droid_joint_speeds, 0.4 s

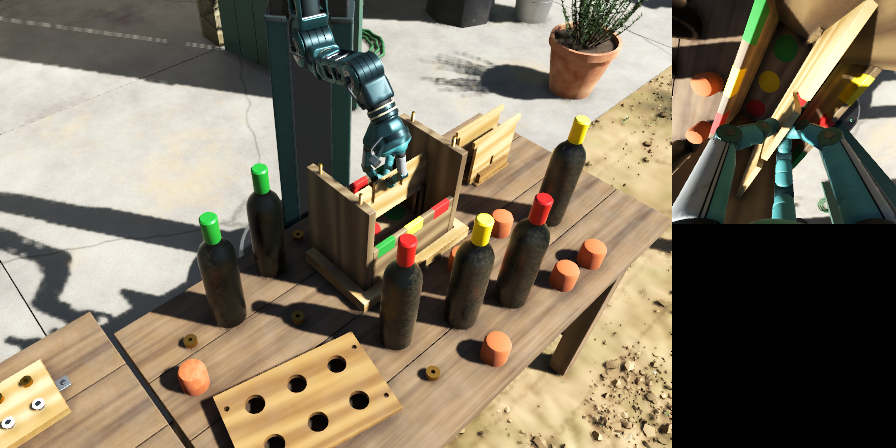R joints -29 5 108 11 -73 165, 409 209 204, 0 2 -100, -71 -70 -1, 2, tips 0 -15 152, 6 3 149, -5 3 151. Torso joints 788. Base. Camera 1359 162 1037, -69 -4 -72, -6 100 0

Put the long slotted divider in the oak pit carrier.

[0.00, -0.04, -0.25, 0.02, 0.29, -0.06, 0.86, 0.000, 0.000, 0.000, 0.000, 0.000, 0.000, 0.000, 0.000, 0.000, 0.000, 0.000, 0.000, 0.000]
